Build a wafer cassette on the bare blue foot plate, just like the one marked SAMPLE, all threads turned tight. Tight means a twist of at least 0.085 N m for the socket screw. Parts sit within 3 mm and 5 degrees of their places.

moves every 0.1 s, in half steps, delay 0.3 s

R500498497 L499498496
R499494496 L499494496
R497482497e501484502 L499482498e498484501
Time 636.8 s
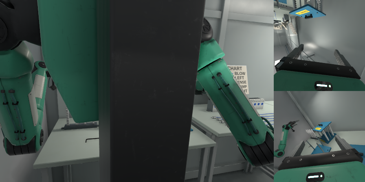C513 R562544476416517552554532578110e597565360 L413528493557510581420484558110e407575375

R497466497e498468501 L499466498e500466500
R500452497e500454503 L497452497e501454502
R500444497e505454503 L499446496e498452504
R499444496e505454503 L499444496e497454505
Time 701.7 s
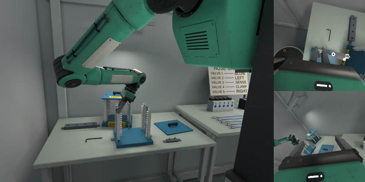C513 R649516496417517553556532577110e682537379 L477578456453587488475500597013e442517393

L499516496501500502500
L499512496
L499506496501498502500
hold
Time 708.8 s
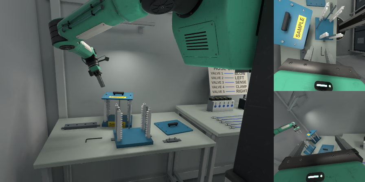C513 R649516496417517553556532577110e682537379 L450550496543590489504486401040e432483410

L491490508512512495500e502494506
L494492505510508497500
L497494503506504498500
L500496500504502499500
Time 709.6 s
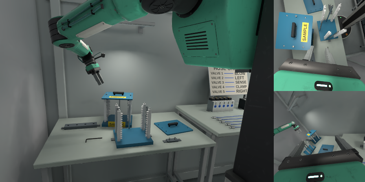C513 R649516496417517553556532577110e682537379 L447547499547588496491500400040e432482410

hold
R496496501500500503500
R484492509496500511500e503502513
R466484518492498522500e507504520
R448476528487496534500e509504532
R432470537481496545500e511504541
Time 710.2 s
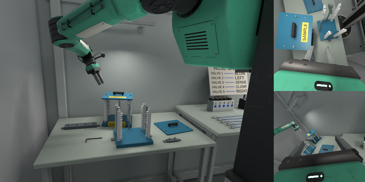C513 R648515497417516553555533577110e682538380 L447547499547588496490500400040e432482410

R421466543473494554500e512506548
R412466545464492559500e511506556
R408470546455490564500e512504561
R403480546445488568500e512502563
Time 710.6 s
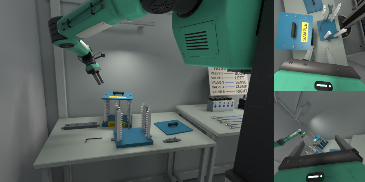C513 R636511503413499550541555573110e684538388 L447547499547588496490500400040e432482410

R403492546435486566500e512500566
R404508542428486561500e512496566
R408524536426486555500e513492565
R412542530424488549500e514490559
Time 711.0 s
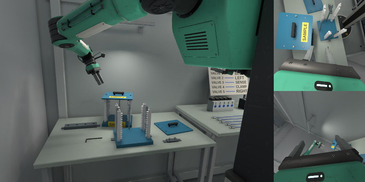C513 R616506513416476548503588548110e686539400 L447547499547588496490500400040e431482410

R420556523424490541500e514490556
R428566514428492532500e513488552
R440566506434494524500e513486547
R452564499443496517500e511486541
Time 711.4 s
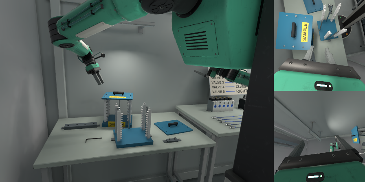C513 R597512521421473555465593496110e688538412 L447547499547588496490500400040e431482410

R463556497455496512500e510490533
R478540495468498506500e506492526
R488522495481500503500e504494517
Re502494512
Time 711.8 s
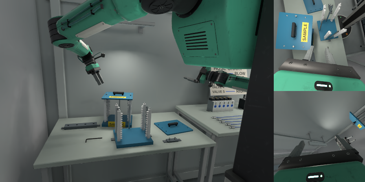C513 R585526522422486561451575456110e690536419 L447547499547588496490500400040e431482410

hold
hold
hold
hold
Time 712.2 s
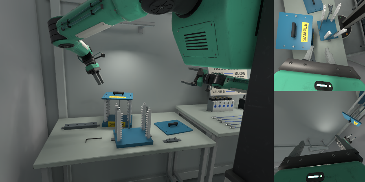C513 R583530522423491563450568447110e691535421 L447547499547588496490500400040e431482410

hold
hold
R502496496
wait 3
R499500498
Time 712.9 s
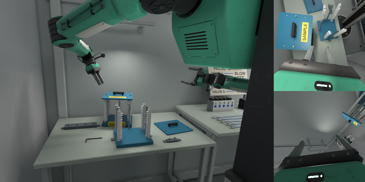C513 R583530522423492563450569447110e691534421 L447547499547588496490500400040e431482410

R493504501494500502500
R481512503485500507500
R468524506477500509500
R454536508465500511500
R444548508456502513500
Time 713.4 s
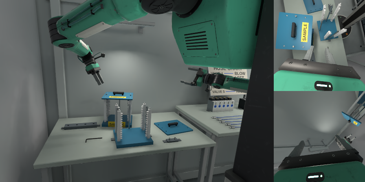C513 R581531522423493563448565444110e690535422 L447547499547588496490500400040e431482410

R434560506449504511500
R425572498442504509500e470498573
R425584492437504506500e470490583
R432594484436508502500e469486584
